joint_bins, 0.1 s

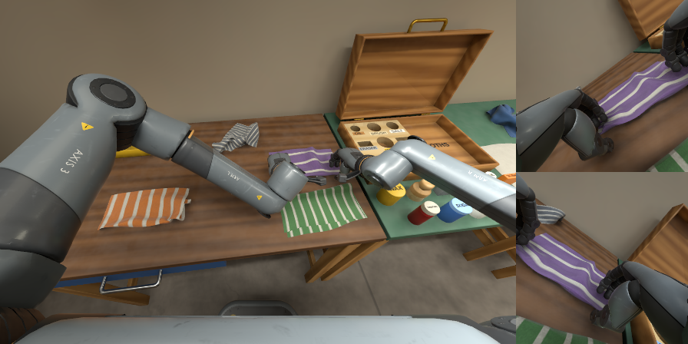R joints 15 75 -28 111 -138 42 -135, 551 -269 882, 19 5 -98, 98 5 19, 31, tips 17 23 123, 26 70 124, 6 70 124, -15 70 121. L joints 91 25 -113 107 32 -75 133, 531 -80 881, 20 -4 -98, -97 -12 -19, 31, tips 17 -23 124, 26 -70 125, 6 -70 124, -15 -71 121. Torso joints 668. Base. Head 0 52. Camera 125 0 1416, 62 0 -79, 0 -100 0

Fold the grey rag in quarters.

131 130 127 128 136 133 124 83 128 128 128 128 128 128 128 128 128 128 128 128 129 129 131 130 136 129 123 81 128 128 128 128 128 128 128 128 128 128 128 128 128 128 128 128 128 128
